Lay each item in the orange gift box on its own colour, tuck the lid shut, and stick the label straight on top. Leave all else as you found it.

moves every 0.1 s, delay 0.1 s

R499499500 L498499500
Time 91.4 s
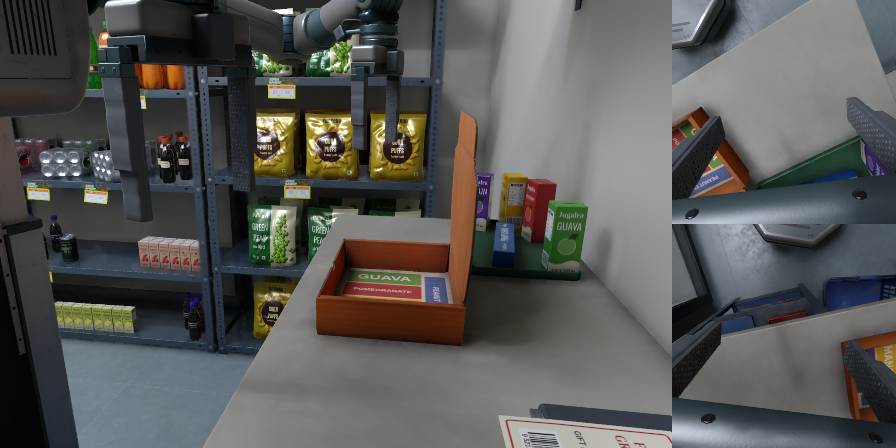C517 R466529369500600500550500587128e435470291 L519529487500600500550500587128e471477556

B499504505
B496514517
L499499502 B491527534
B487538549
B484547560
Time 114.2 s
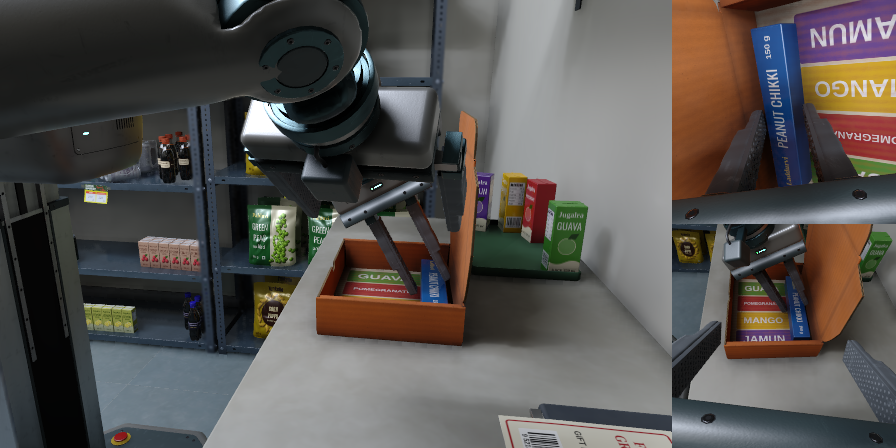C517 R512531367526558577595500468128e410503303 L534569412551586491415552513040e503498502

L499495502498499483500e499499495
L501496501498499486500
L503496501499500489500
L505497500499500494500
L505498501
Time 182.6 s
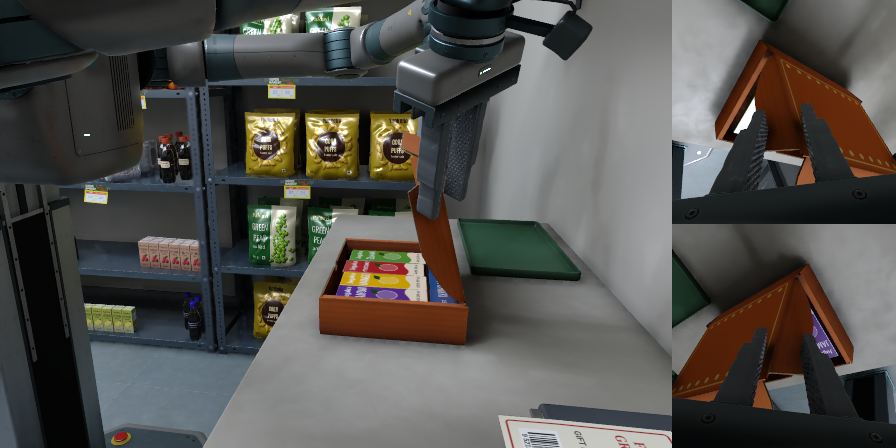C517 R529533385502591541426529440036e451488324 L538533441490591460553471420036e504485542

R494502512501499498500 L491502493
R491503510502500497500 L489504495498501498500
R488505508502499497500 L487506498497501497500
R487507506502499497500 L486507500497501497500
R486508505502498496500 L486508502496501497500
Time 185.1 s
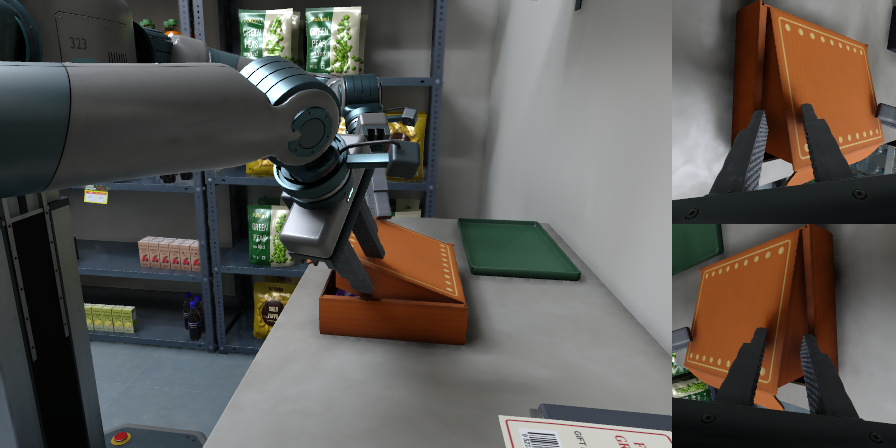C517 R511556391530574560468567433036e418505306 L518556442511574433511432427036e493509570

R499497498
R499494496
R501486493499499499500
R502479492498497497500
R502474497495491491500
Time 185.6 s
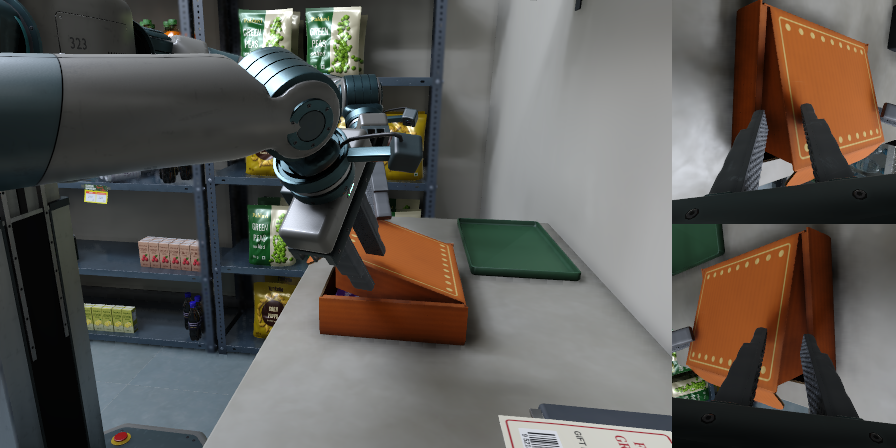C517 R511552389530574560469567432036e417504305 L518556442511574433511433427036e493509570

R499474504492484485500
R494479513487475477500
R490484520483468471500
R487489524481464467500e502497500
R486491526480462466500
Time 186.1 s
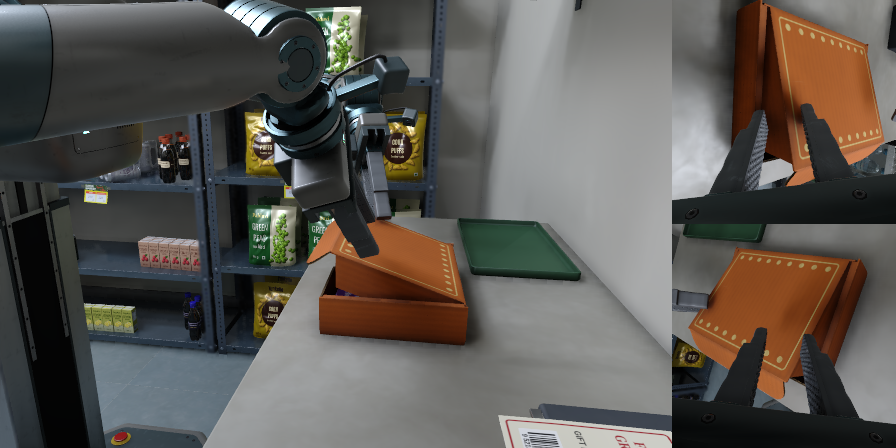C517 R509544394534574557521553418036e418502305 L518556442511574433511433427036e493509570

R486492526479462466500
R485492526478462466500
R485491526477462466500
R485492526476462467500
R486493525476463468500
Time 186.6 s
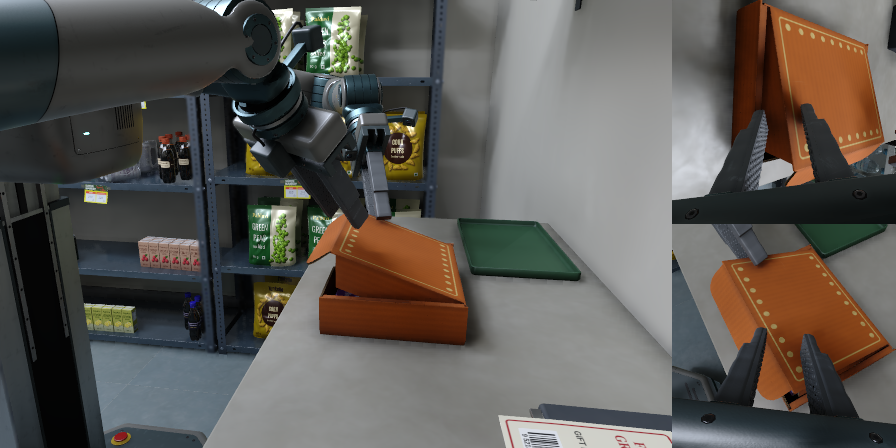C517 R503540405541574554580499440036e420501306 L518556442511574434511433427036e493509569

R486496524477465470500e512497505
R488503521480470475500
R489510517484477481500
R493518510490486489500
R496522505495493494500
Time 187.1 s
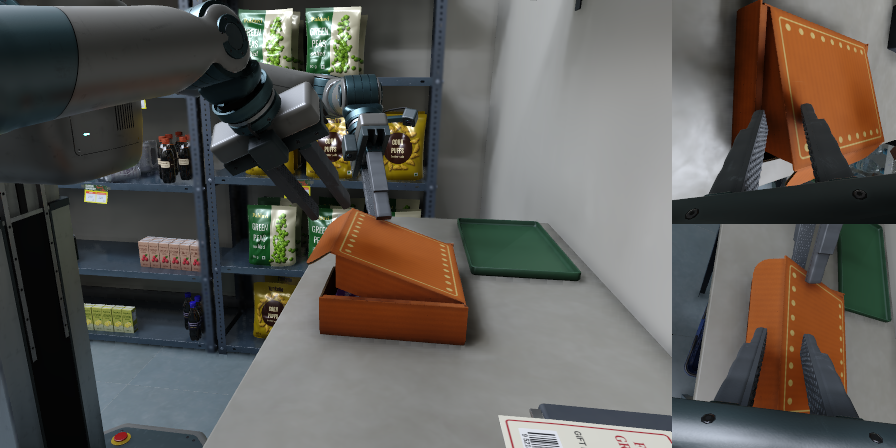C517 R498543413545573551589456484036e423502307 L518556442511574433511433427036e493509569

R499521502
R501517501500499499500
R502511501
R501506501
R500502501
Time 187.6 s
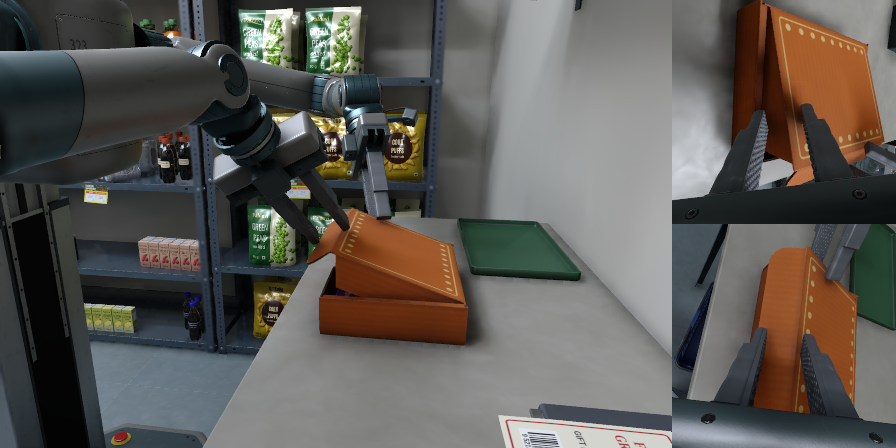C517 R498550414546573551588454487036e423506308 L518556442511574433511433427036e493509570

hold
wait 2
L500497503
L501494505
L505487506
L509481504500502500500
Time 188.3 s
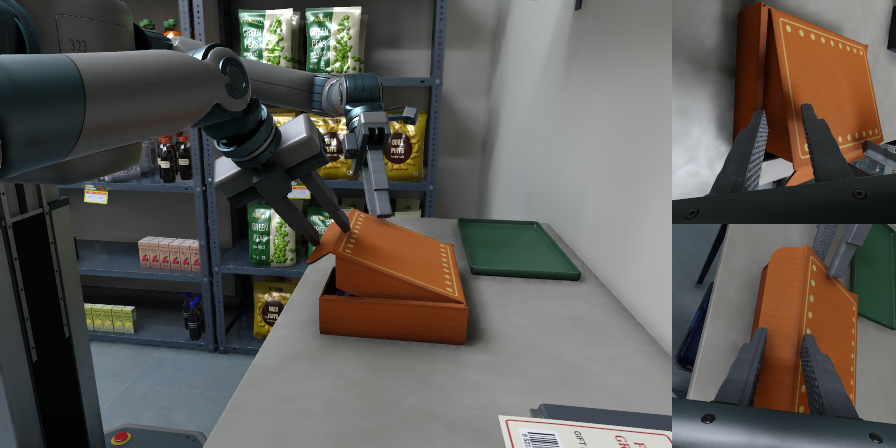C517 R498550414546573551588454487036e423506308 L519554443511574434511433427036e493508570

L516479495500507500500
L523482482500513500500
L530491465500518501500
R499500500 L536499452499519501500
L540506444499517500500
